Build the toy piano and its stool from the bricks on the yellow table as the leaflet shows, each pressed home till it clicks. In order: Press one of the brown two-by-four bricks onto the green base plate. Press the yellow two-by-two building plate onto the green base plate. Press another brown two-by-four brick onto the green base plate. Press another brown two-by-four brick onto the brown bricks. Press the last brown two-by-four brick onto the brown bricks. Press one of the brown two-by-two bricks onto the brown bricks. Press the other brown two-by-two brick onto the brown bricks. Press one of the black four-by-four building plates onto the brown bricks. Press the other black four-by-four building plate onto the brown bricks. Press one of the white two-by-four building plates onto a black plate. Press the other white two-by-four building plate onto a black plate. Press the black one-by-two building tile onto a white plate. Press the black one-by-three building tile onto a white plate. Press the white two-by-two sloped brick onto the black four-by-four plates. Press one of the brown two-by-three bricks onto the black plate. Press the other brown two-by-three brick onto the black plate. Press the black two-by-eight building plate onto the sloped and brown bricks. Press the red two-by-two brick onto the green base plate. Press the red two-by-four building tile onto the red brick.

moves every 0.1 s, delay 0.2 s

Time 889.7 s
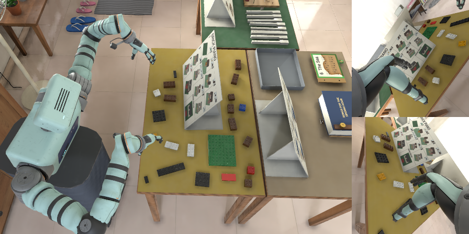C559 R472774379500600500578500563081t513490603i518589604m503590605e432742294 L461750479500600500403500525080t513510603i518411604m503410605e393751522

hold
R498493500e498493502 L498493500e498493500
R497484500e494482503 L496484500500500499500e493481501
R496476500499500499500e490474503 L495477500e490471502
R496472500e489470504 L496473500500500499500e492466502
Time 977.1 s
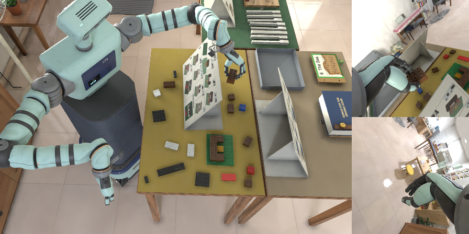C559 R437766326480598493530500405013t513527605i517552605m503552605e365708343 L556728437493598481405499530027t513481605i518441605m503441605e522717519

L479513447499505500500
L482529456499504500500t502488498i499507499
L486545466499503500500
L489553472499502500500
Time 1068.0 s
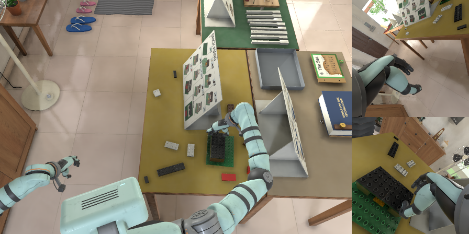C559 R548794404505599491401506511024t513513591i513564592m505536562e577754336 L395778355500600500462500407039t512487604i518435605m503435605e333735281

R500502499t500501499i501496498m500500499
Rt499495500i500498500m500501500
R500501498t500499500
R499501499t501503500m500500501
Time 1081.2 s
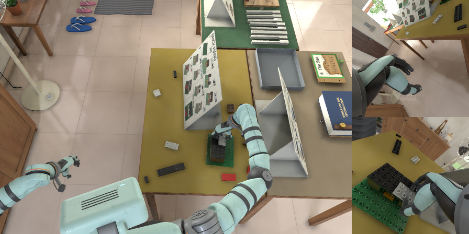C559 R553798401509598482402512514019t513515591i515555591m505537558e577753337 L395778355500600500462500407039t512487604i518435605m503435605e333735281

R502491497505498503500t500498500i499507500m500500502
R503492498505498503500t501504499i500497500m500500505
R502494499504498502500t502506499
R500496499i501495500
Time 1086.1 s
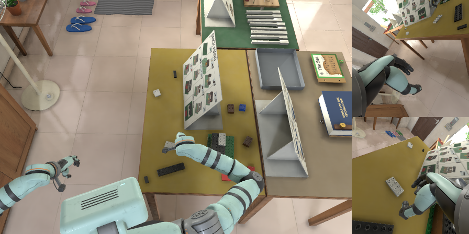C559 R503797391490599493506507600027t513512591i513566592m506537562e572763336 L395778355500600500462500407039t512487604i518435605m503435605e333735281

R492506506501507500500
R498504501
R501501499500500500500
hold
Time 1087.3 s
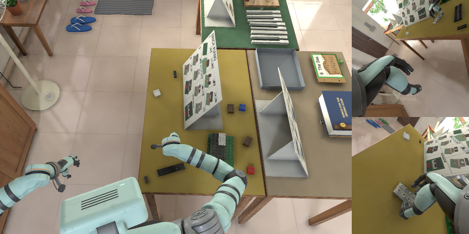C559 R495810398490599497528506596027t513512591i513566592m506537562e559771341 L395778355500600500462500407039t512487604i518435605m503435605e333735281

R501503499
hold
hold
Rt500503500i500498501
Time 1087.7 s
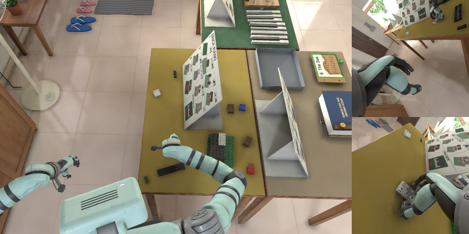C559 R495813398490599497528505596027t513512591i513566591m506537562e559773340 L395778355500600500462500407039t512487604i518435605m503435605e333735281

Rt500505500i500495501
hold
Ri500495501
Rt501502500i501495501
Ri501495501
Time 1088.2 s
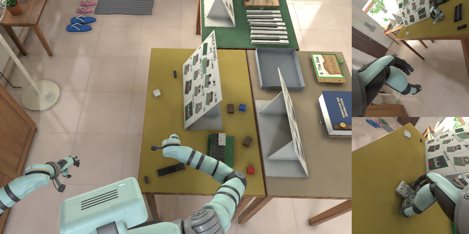C559 R495813398490599497528505596021t513516591i514562591m506537562e559773340 L395778355500600500462500407039t512487604i518435605m503435605e333735281

Rt500496500i501495501
Rt500499500i500499500
Rt500501499m500500498
Ri500500499m500500497
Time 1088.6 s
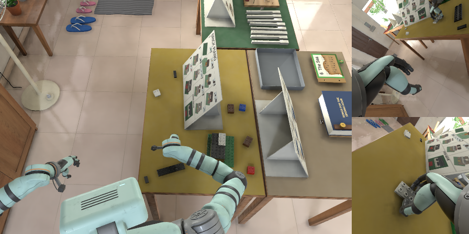C559 R495813398490599497528505596019t514515591i515557591m506537562e559773340 L395778355500600500462500407039t512487604i518435605m503435605e333735281

Rt500503500i500498500
Rt500502500m500500497
hold
Rm500500498
R501499499
R501497499
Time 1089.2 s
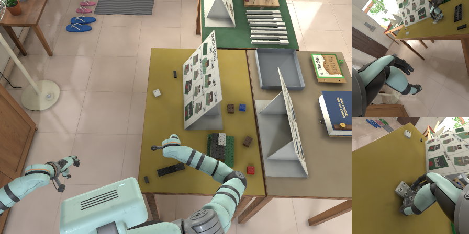C559 R495813398490599497528506596017t514517591i514558591m506537558e559773340 L395778355500600500462500407039t512487604i518435605m503435605e333735281

R501495499
R500493499
R500487499
R502482499500499501500
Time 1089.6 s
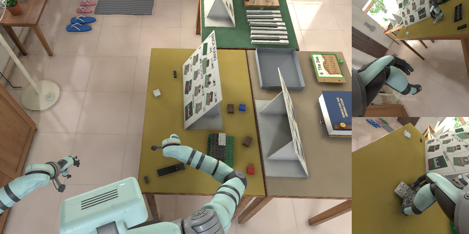C559 R495812398490599497528506596017t514518591i514558591m506537557e559773340 L395778355500600500462500407039t512487604i518435605m503435605e333735281

R509482497499492501500
R517484495499485501500
R527483493500478502500
R535481492499471502500
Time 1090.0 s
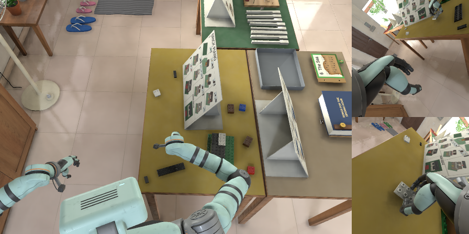C559 R498805398489599495519507598017t514518591i514557591m506537557e562769341 L395778355501600500462500407039t512487604i518435605m503435605e333735281

R538480491499467502500
R538481491499466503500t500502499i501496499
R538483491498466503500
R538485491498467502500e519474481
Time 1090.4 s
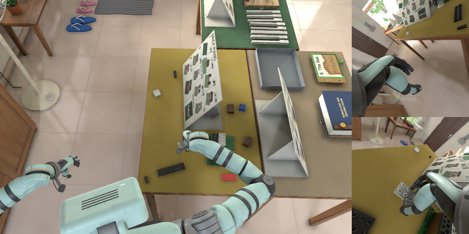C559 R513798394490599490474508596017t514518591i514557591m506537557e580756331 L395778355500600500462500407039t512487604i518435605m503435605e333735281

R538487492498467502500e511485486
R539490492497467501500e506493491
R538493491497466501500e501499498
R537497490497466501500e498503503
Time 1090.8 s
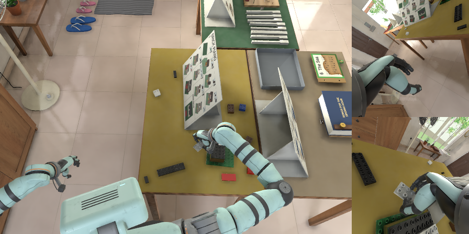C559 R530792390495598483430508571017t514518591i515557592m506537557e590744322 L395778355500600500462500407039t512487604i518435605m503435605e333735281

R534499491497469501500
R530502492497473500500
R523503493498479499500
R515504495498486499500
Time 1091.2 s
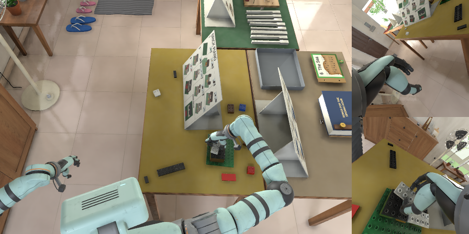C559 R546791387502598479405509530017t514518591i515557592m506537557e590744322 L395778355500600500462500407039t512487604i518435605m503435605e333735281

R507506496498493499500
R502506498
R500505499
R500504499
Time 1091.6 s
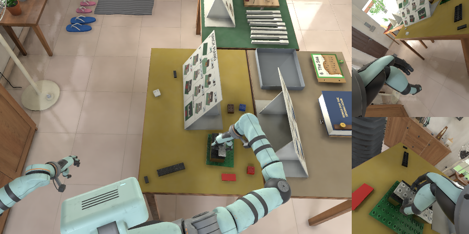C559 R552794385507597478401510512017t514518591i515557592m506537557e588745324 L395778355500600500462500407039t512487604i518435605m503435605e333735281

hold
hold
hold
hold
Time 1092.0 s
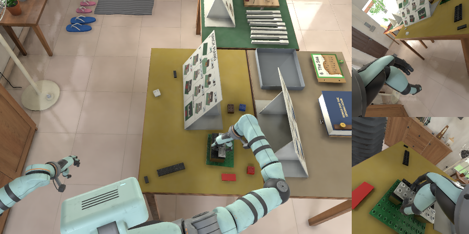C559 R552796385507597478401510512017t514518591i515557592m506537557e588747324 L395778355500600500462500407039t512487604i518435605m503435605e333735281

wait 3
R499500498503500499500
R499500498506500498500
R499500498507500498500
R499501498507500498500
R500501499
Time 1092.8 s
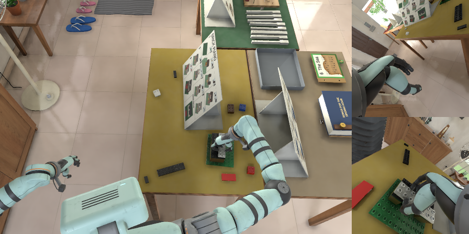C559 R552796385509598482401511513017t514518591i515557592m506537557e589747322 L395778355500600500462500407039t512487604i518435605m503435605e333735281

R500502499
R500503499
R500502499
R500501499
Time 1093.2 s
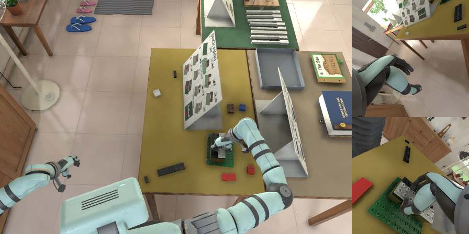C559 R552797385510599488402512513017t514518591i515557592m506537557e590747320 L395778355500600500462500407039t512487604i518435605m503435605e333735281

R500501499
R500502499
hold
hold
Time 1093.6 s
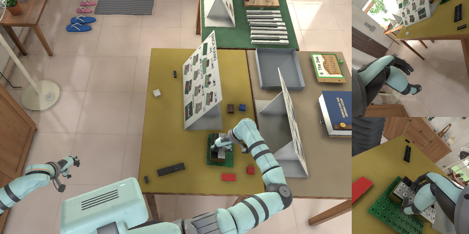C559 R552798385510599488402512513017t514518590i515558592m506537557e589748320 L395778355500600500462500407039t512487604i518435605m503435605e333735281

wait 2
R500500499t499501500i500498499
R500499499t499500500i500499500
Rt500499500i500501500
R500498499501500500500t500498500i500502500
R500495499501499501500t500497500i500503500
R500492499501499503500t500496500i500503500
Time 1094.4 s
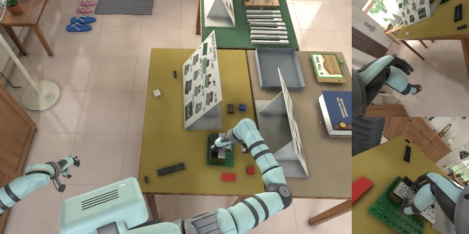C559 R552798385510599488402512513017t514518590i515558592m506537557e589748320 L395778355500600500462500407039t512487604i518435605m503435605e333735281

R501492498501498504500t499498500i499505500m500500502
R502493498501498504500t500504500i500497500m500500505
R501494499i500495500
hold
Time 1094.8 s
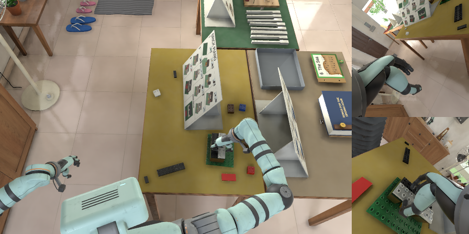C559 R552796385507599490401508512023t514514590i515562592m506537558e590747319 L395778355500600500462500407039t512487604i518435605m503435605e333735281

Rt500504500i500495500
Rt500503500i500495500
Rt500503500i500495500
R499499498t501503500i501495500
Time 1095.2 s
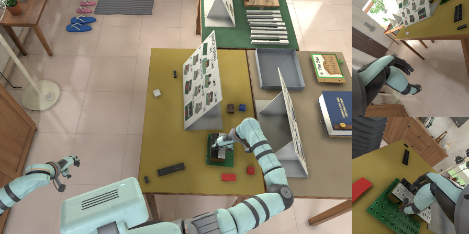C559 R552795385505599490401506511015t514519591i515556592m506537562e590747319 L395778355500600500462500407039t512487604i518435605m503435605e333735281

Rt501503500i501495500
R500499499t501504500i501495500
R500500499t500504500i500495500
R500501499t500504500i501495500
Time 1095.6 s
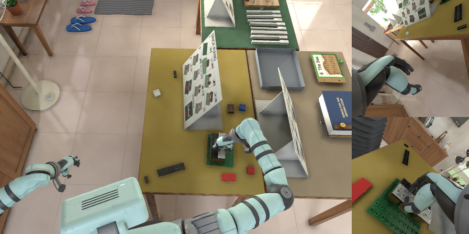C559 R552795385505599490401506511008t515523591i515550592m506537562e590747319 L395778355500600500462500407039t512487604i518435605m503435605e333735281

R500501499t500504500i501495500
R500502499
R500505499t500504500
R500510498t500504500
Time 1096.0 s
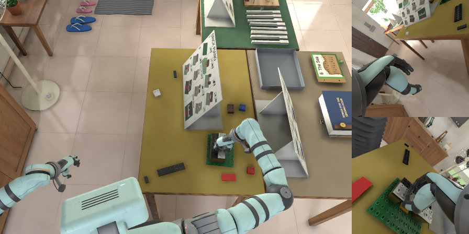C559 R552796385505599490401506511001t515527591i516544592m506537562e590748319 L395778355500600500462500407039t512487604i518435605m503435605e333735281

R501513498t499504500i499500501
R502514499500500498500t499504500
R502514499499500496500
R502514499499499495500
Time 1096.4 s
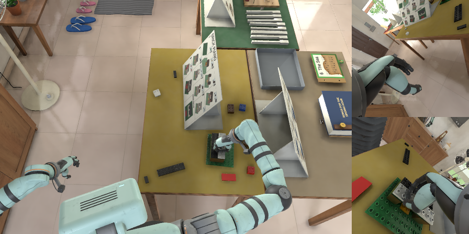C559 R551798385505599491401506511000t515531590i517540589m506537562e589749319 L395778354501600500462500407039t512487604i518435605m503435605e333735281

hold
hold
hold
Rt500502500i499501503
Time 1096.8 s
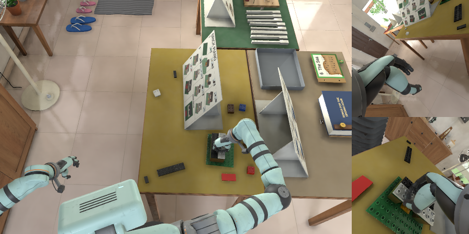C559 R551798385510599490401511510000t515531589i517540588m506537562e589749321 L394778354501600500462500407039t512487604i518435605m503435605e333735281

Rt501509496i501495499m500500498
R503508499t502516491i502489494m500500497
R503503498t503519489i503488492
R503499498m500500497
R503496499i503487491
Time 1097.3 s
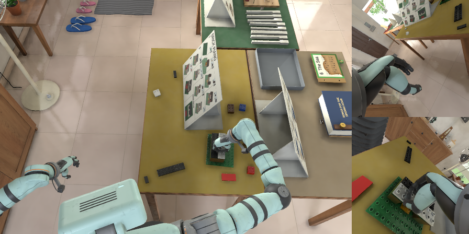C559 R551798385510599490401511510000t515531588i517539588m506537560e589749321 L394778355501600500462500407039t512487604i518435605m503435605e333735281

R502493499t502512494i502492495m500500499
R501491498t501502499i500503500m500500502
R500490498t500494501i498511502
R497490498t500499501i499506502
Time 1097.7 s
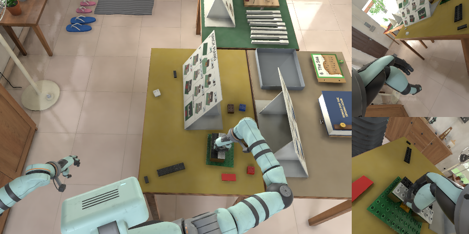C559 R552797385510599490401511510000t515533589i517540589m506537558e590747320 L395778355500600500462500407039t512487604i518435605m503435605e333735281

R487491495500498500500t500494502i499509502m499500502
R474493490500497500500t499491501i498510501
R460494485500495501500t499488500i498512500
R449495482500493501500t499491500i499508500m500500501
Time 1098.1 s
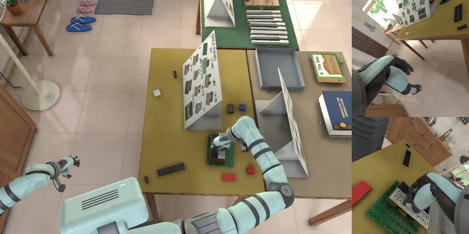C559 R548793384511599490401511508001t515529590i515550591m505537561e590745320 L395778355500600500462500407039t512487604i518435605m503435605e333735281

R443496480500492501500
R440498479500492502500
R440500479500492503500e481522521
R441501479500492502500e477524523
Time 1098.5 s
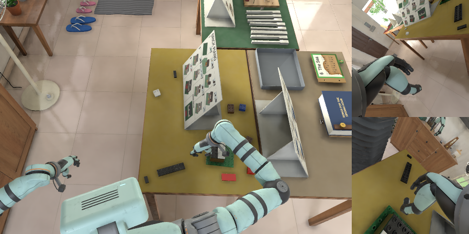C559 R525792376511599491401511498016t514519590i514559592m505537562e588747324 L395778355500600500462500407039t512487604i518435605m503435605e333735281

R440503479500492502500e472523526
R440505479499492502500e467524526
R441507479499492502500e462525525
R442508479500492502500e459524523
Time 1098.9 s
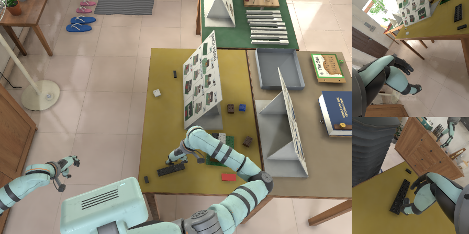C559 R499793367510599492401509486017t514519590i514559592m505537562e578756334 L395778355500600500462500407039t512487604i518435605m503435605e333735281

R446509481500493502500
R453510484500494502500
R465508487500495502500
R478507491501497502500
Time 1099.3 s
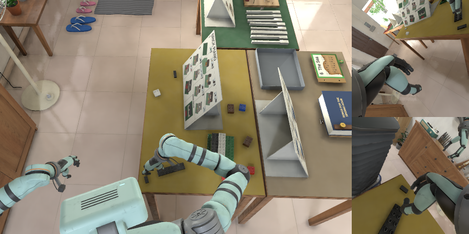C559 R474798358509599492404507474017t514519590i514559592m505537562e561766344 L395778355500600500462500407039t512487604i518435605m503435605e333735281

R489505495
R497503498
R500502499500500500500
hold
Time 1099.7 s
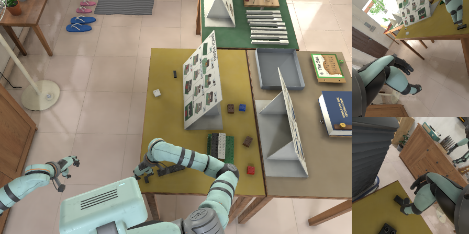C559 R465801355508599493405506471017t514519590i514559592m505537562e551770347 L395778355500600500462500407039t512487604i518435605m503435605e333735281

hold
hold
R505503502500499500500t500501500i500499500
R508509503t500503499i500497499m500500499
R505516502t500501500i500499500m500499500
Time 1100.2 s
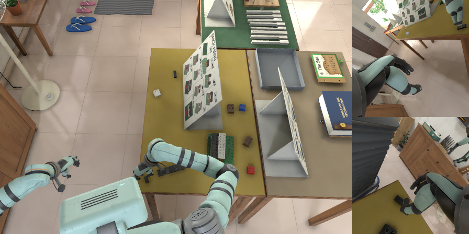C559 R465802355508599493405506470017t514519590i514559592m505537562e551771347 L395778355500600500462500407039t512487604i518435605m503435605e333735281

R502521500t500502499i500498499m500500499e497515490
R501518499t500501500i500499500m500500501
R500511499i500498500m501500500
R500505499t500501500i500498500m500500498
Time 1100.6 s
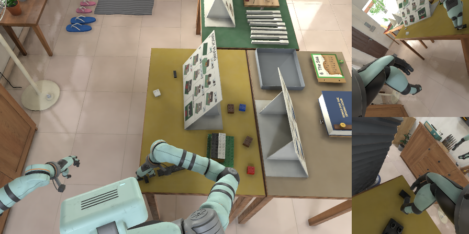C559 R467809356508599493405506470014t514521590i514558591m505536562e552774343 L395778355500600500462500407039t512487604i518435605m503435605e333735281

R501503499t500500501i500500501m500500501
Ri500501500
hold
Rt501502500i500498501
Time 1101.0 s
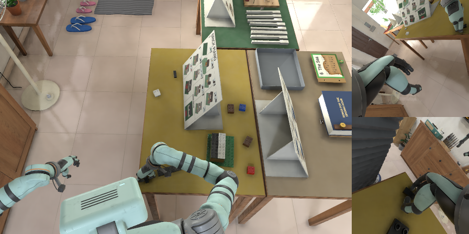C559 R467813356508599493405506470012t514522590i514556591m505537561e552777342 L395778355500600500462500407039t512487604i518435605m503435605e333735281

Rt501505500i500496501
hold
R501500500t500504500i500495501
Ri501495500
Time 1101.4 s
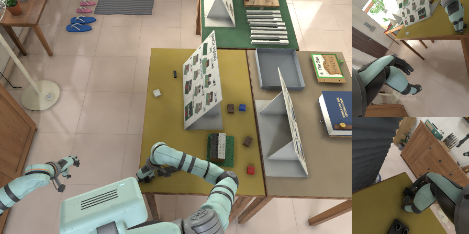C559 R467813356508599493405506470010t514523591i515555591m505537563e552777342 L395778355500600500462500407039t512487604i518435605m503435605e333735281

Rt500498499i500499500
Rt500499499i500499499m500500498
Rm500500497
Rt500502499i500498500
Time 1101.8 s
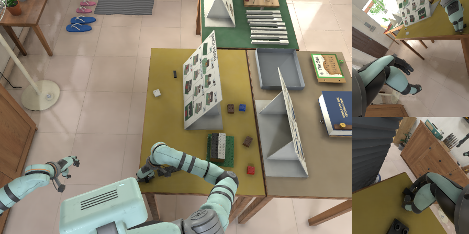C559 R467813356508599493405506470006t514525591i515551592m505537563e551777342 L395778355500600500462500407039t512487604i518435605m503435605e333735281

Rm500500497
hold
Rt500502500m500500498
hold
hold
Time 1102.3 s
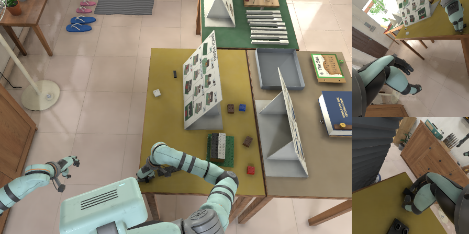C559 R467813356508599493405506470006t515525590i515551591m505537558e551777342 L395778355500600500462500407039t512487604i518435605m503435605e333735281

R501498499
R501497499i500498499
R500495499
R500492499
R501488499t501502499
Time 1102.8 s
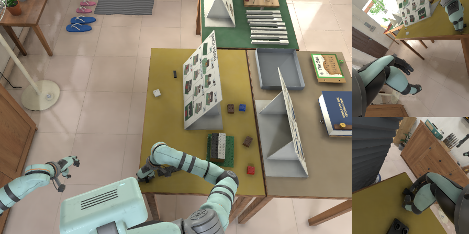C559 R467812356508599493405506470005t514526590i515551592m505537558e552776342 L395778355500600500462500407039t512487604i518435605m503435605e333735281

R503485500
R512485503500501500500
R524485508499503500500
R537484512498505500500
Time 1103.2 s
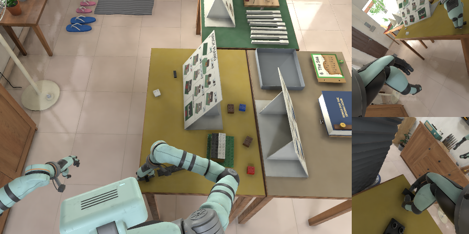C559 R467808356508599493405506470005t515526590i515550591m505537558e552774344 L395778355500600500462500407039t512487604i518435605m503435605e333735281

R548483515498506500500e535481487
R554482517498507500500e536479483
R556483518498508499500e535476482
R557486518498508499500e532475482
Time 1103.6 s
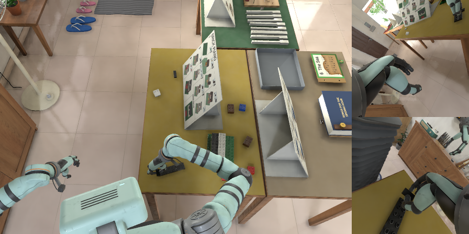C559 R483801362508599491403505476005t515526590i515550591m505537558e565766340 L395778355501600500462500407039t512487604i518435605m503435605e333735281

R557487518498508499500e527476482
R557488519498508499500e522478483
R558490519498508499500
R558492519498508499500
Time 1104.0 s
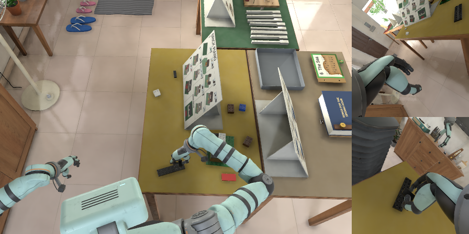C559 R508795370507599487401505488005t515526590i515550591m505537558e580756331 L395778355500600500462500407039t512487604i518435605m503435605e333735281

R557494518498507499500
R553496517498507499500
R547498515498507499500
R535500511498505499500
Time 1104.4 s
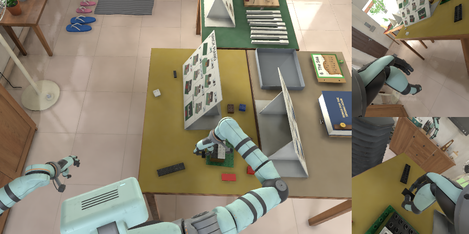C559 R533791379505599484400505500005t515526590i515550591m505537558e588747325 L395778355500600500462500407039t512487604i518435605m503435605e333735281

R524502507499503499500
R512505503
R503506500
R500505499
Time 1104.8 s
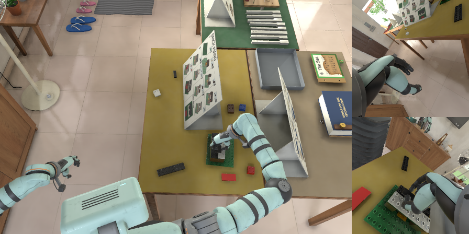C559 R548791384504598481400505507005t515526590i515550591m505537558e589744324 L395778355500600500462500407039t512487604i518435605m503435605e333735281

R499504498
hold
R500499499
hold
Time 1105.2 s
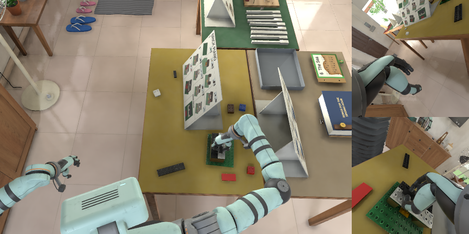C559 R550795385504598481401506508005t515526590i515550591m505537558e588746324 L395778355500600500462500407039t512487604i518435605m503435605e333735281

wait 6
R499500499501500500500
R498502499502500500500
R498503499
R499503499
